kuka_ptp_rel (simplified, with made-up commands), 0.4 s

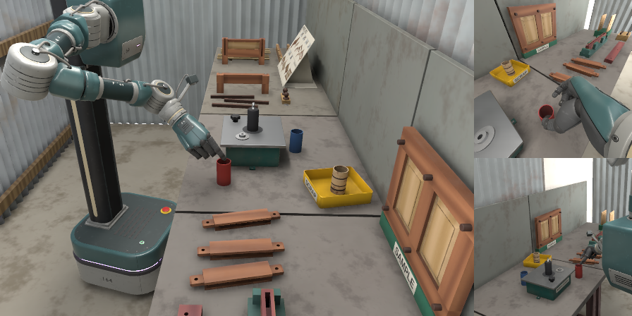R joints 78 77 -108 129 10 -60 147, 500 -249 110, 48 40 -78, 65 -76 1, 34, tips 15 13 124, 14 80 125, 7 44 74, -10 40 66, -22 39 59. Torso joints 576. Base. Camera 826 -1179 634, -24 84 -48, 96 29 1

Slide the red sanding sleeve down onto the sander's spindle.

PTP_REL {A1 -0.96, A2 -3.01, A3 -3.10, A4 -2.62, A5 -3.97, A6 0.25, A7 4.23}
GRIP(33.9)
